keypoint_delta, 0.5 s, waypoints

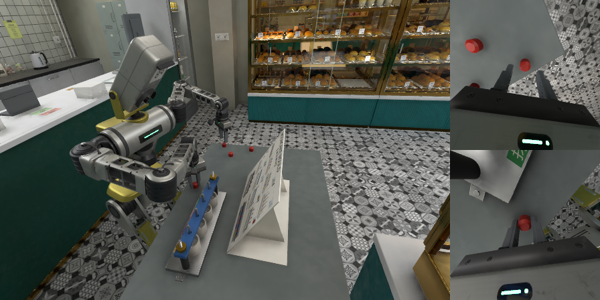R -174 659 792, 0 100 0, -88 0 -48, 24. L -43 626 1154, 0 100 0, -48 0 88, 48. Base. Camera 1529, -3 52 85, 100 6 0

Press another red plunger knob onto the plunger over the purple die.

R513403360478500505521500497 B500500500
